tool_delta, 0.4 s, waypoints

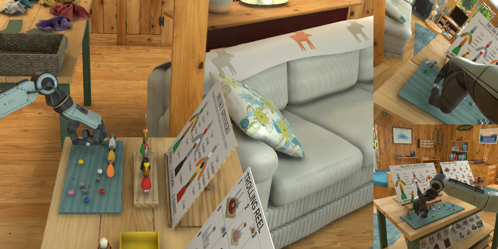R -270 956 1688, 1 100 0, 100 -1 8, 3, tips 22 39 129, 25 69 131, 8 52 83, -13 49 74. Camera 1865, 2 45 89, 100 -5 0

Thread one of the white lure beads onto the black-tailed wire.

R456551445501500500498t501503499i500498499m500500498r500501498
